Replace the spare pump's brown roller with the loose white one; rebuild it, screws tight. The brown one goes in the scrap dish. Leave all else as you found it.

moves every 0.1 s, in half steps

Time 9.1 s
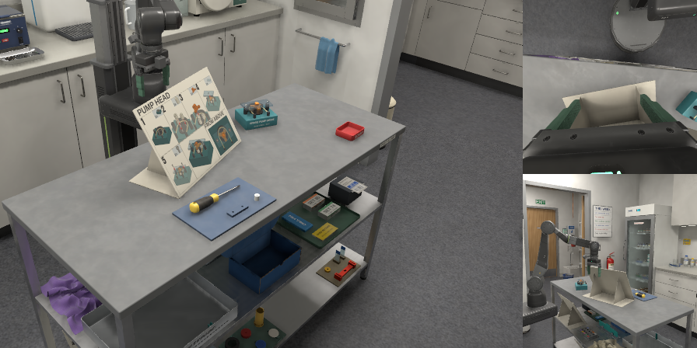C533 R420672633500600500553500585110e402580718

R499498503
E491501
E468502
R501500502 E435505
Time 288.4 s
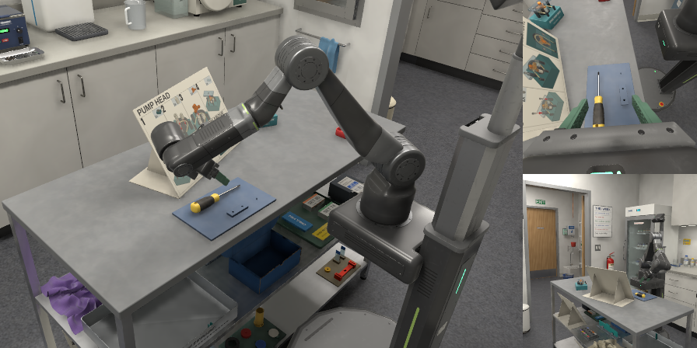C533 R479693538544574550575500434080e529598515

done
